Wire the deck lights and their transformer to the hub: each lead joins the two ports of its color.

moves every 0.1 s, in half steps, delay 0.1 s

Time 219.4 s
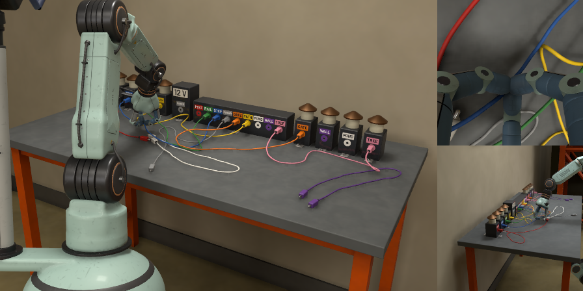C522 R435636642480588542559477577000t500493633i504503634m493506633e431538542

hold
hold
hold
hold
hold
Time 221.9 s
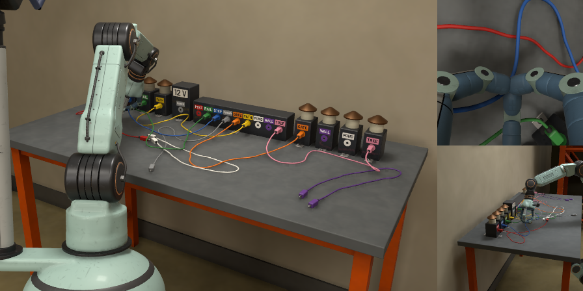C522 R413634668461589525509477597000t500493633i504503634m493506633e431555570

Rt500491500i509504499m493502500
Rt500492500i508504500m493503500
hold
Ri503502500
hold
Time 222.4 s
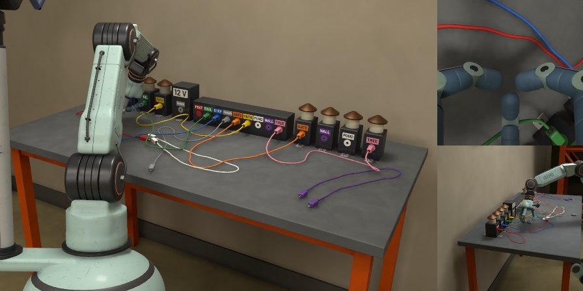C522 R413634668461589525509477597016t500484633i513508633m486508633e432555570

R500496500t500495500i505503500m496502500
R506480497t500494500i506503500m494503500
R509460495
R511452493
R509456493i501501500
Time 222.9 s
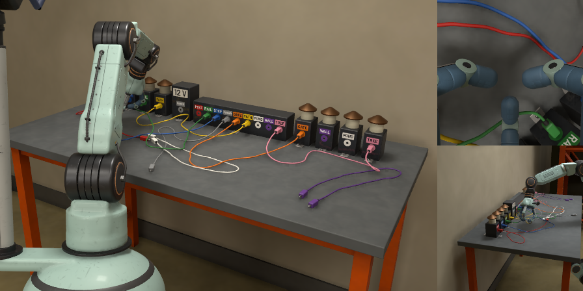C522 R415628667461588525509477597028t500478633i519511633m480511633e432553568

R506472495
hold
hold
hold
R509484491502502500500t500506500i496497500m505497500
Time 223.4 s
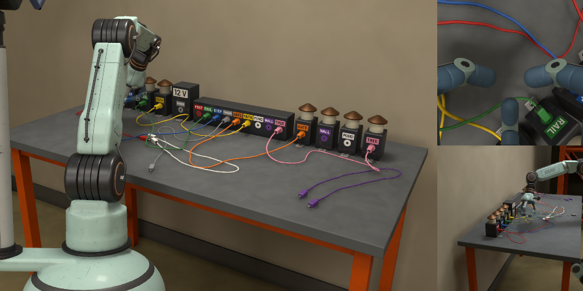C522 R416623667461589525509477597030t500477633i520512633m480512633e432552567

R520468478504504500500
R534466458504506500500i496497500m505497500
R542478443502510500500t500501499i497499499m503499499
R548492428500514502500t500503498i495497497m505497497
R551502418498516502500t500500499i498499499m502499499
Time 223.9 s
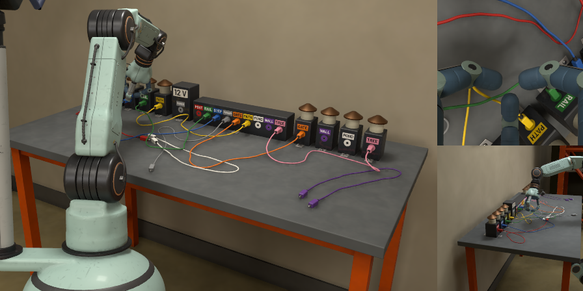C522 R425617654462588530517474595016t500484632i514508632m486508632e433543553

R554512411498520502500t500502498i496497497m505497497
R552518410500520502500t500499501i501501501m498501501
R552522410500522500500i502501502
R554524409500524498500
R552526412500524498500
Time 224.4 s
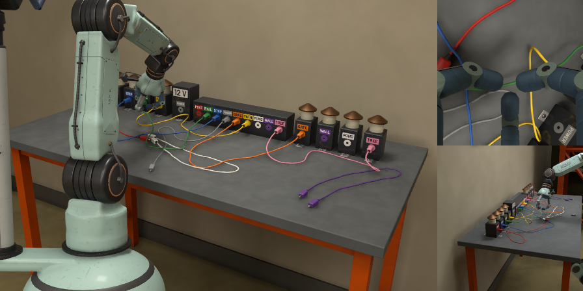C522 R440623630468587538536474590016t500484632i514508632m486508632e429535533

R549526416500524498500
R544528423498524498500
R537530435496520498500
R527530455494514499500
R517530472494508501500
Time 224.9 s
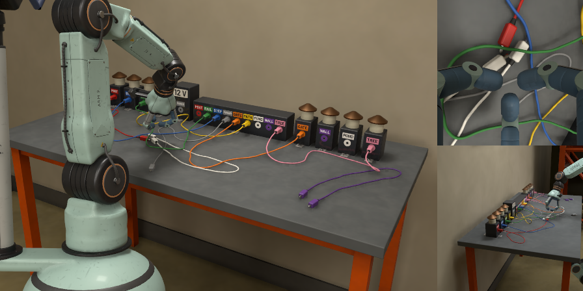C522 R451630612476587542552475581017t500484632i514508633m486508632e424533524

R509518487494504501500
hold
hold
hold
R492514505
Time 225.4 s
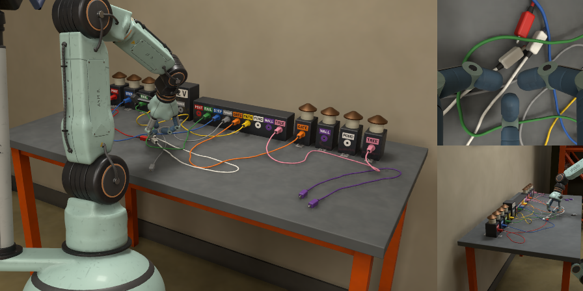C522 R452633610477588541554477581017t500484632i514508633m486508632e424533524

R489528509502502500500
R491534509
R493532507
R494530505
R498528502
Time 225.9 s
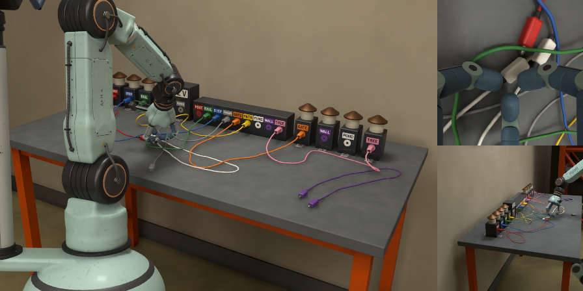C522 R450641612477588542555476580017t500484632i514508633m486508632e427534528

R498524500
R500516500
hold
R498510500t500505501i496498501m503497501
hold
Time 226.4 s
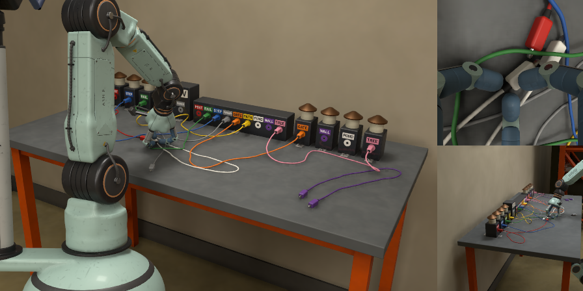C522 R450643612478588542555476580016t500485633i515508632m487509632e428534530

Rt500505500
R500510500498500500500t500505500m504497500
Rt500505499i496498500m505497499
Rt500500499i499500500m501499499
Rt500503497i495497497m505496496
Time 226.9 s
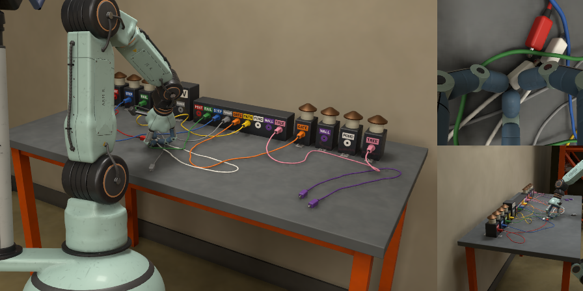C522 R450643612478588542555476580011t500490633i515508633m490507634e427534530

Rt500506496i491495495m508494494
Rt500508495i489494494m510493493
hold
R498504502i494497498
R498496502
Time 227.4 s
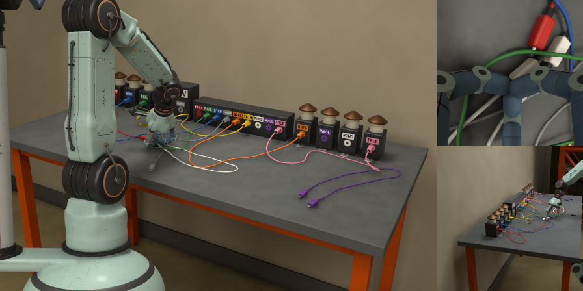C522 R450644612478588541555476580002t500492632i507504627m492507632e428534530

R498488502t500506496
R498480502
R500476500t500504498i499500501m505495496
R500472500t500503499i501501502m502496498
R500468500
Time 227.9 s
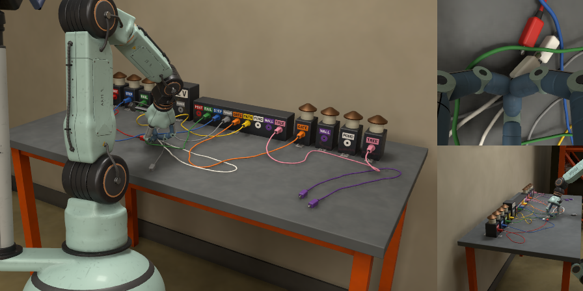C522 R450638612478588541555476580001t500492632i507504629m493506632e426534527

R500468500m503496497
R500474500i500500501
hold
Rt500504498i499499500m504496497
Rt500504497i498499499m505495496
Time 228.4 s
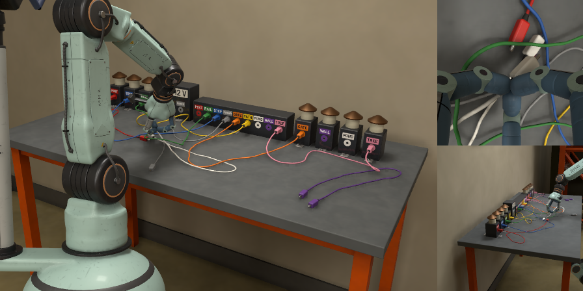C522 R450633612478588541555476580001t500492633i508505630m493506633e424533524

Rt500505497i497498499m506494495
Rt500504497i499499499m505495496
R509488507504502498500t500507495i496497497m508493493
R520474516508506495500t500508494i494496495m510492491
R533460522511512495500i494496496m510492492
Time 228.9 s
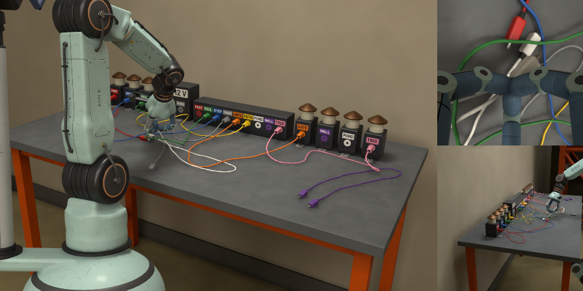C522 R452631614480588544556473579001t500493633i507504630m493506633e424533524

R543452525513518494500t500509494i493496495m511491491
R559452524513526494500t500511492i491495493m514490488
R575456520513532494500t500512491i489494491m515489486
R586464512512538497500t500513490i489493490m516489485
R591474506510542499500
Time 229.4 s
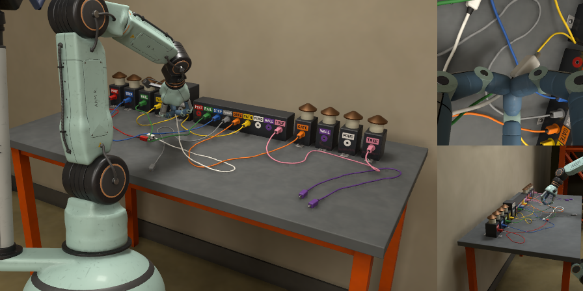C522 R469619620496582557572463558000t500493633i507504630m493506633e422533523

R595490499508542499500t500514489i487492489m518487483
R594500493506542501500t500516487i485491486m520486480
R592510492506542503500i484490485m521486479
R594518491505542506500t500517486
R592526492505540506500
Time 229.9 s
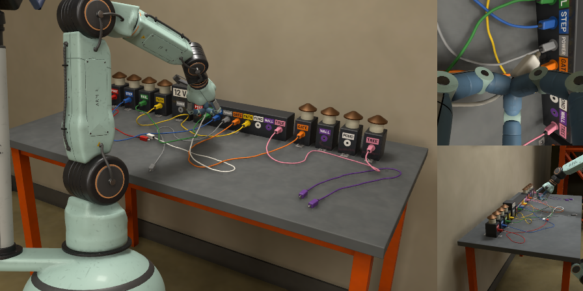C522 R495619619516579559590463524000t500493633i506504630m493507633e427534530

R592532494505538508500m521485478
R590540498503536508500
R587546502501532508500
R580548509501526506500
R566544517502518504500
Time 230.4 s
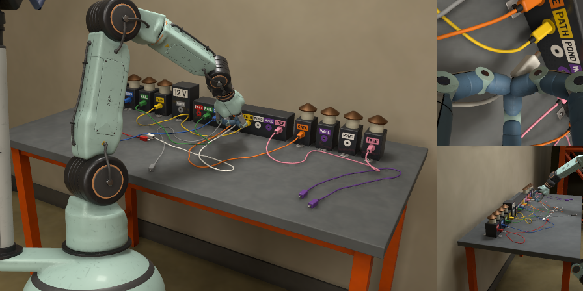C522 R520630619528580554595470494000t500494633i506505630m493507633e441539542

R549536523502512502500
R533524524
R518512520t500515488i486491488m519486482
Rt500512491i489493491m516488486
R500500502m516488485
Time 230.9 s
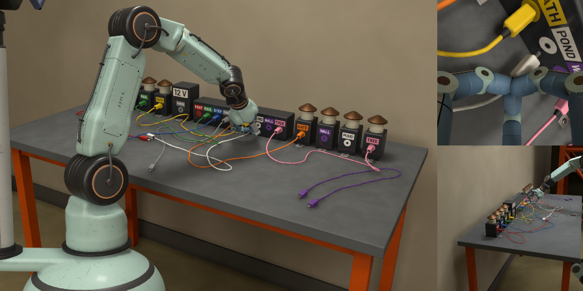C522 R528636624530580553595471489000t500493633i506504630m493507634e449543548

Rt500513490i488493490
hold
R500500504502504500500
R503498510502512500500
R503498512502510500500
R505498511
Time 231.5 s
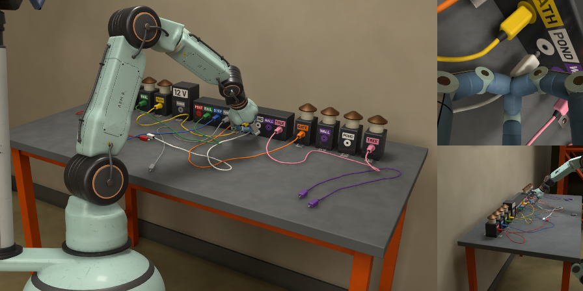C522 R528635626533579552594471484000t500494633i506504630m493507634e449543548

R507500509
R507500509
R505500511i488492489m517488484
R508500515t500515488i486491488m519487482
R510500517t500517486i484490485m520486479
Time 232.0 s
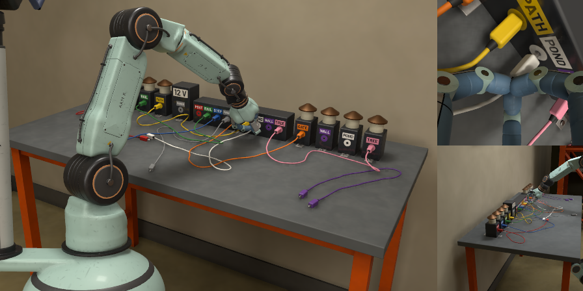C522 R529635628533579552594472483000t500493633i506504630m493506634e450544549

R510498517t500518485i483490484m522485477
R512500519
R512504519
R510502517m522485478
hold
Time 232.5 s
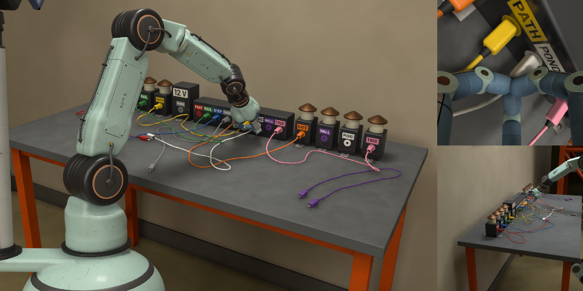C522 R530635629533579552594472483000t500493633i506504630m493506634e451545550

R507502511
R505502506
R502502502
R500502500
R500502500
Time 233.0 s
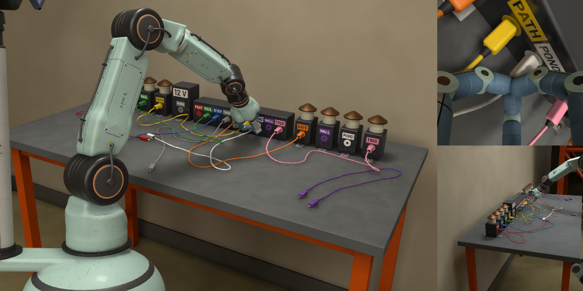C522 R530635629533579552594471483000t500494633i506505630m493507634e450544550

R500502500
Ri483489484
Rm522485477
hold
Rt500514488i486491487m518487481
R500500500t500503494i496496495m507493491
Rt500493499i505502501m496500498
R498498500t500490500i508504502m492502499
R498498498t500490500i508505503m491503500
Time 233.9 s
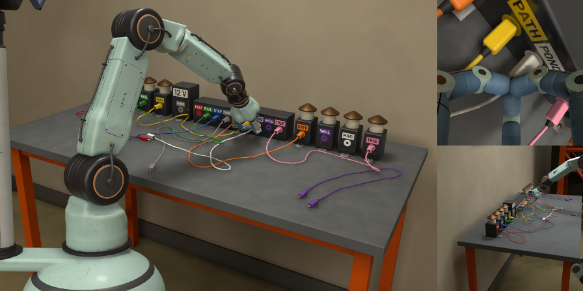C522 R530635629533579552594472483007t500488632i510505631m491506632e450544550

Rt500493500
Rt500496500i502501501m498501500
hold
hold
R485484492t500499501i501501501
R468468481502502500500
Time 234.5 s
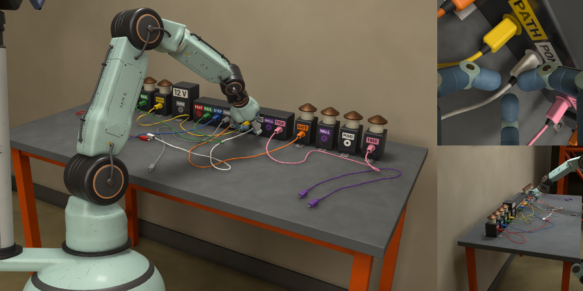C522 R530635628533579552594472483018t500482632i514508632m485508632e449543549

R447462476505506508500t500501501
R429470476506510519500t500502500
R411480480505512530500
R402486485506514536500
R400492489505516542500t500501500
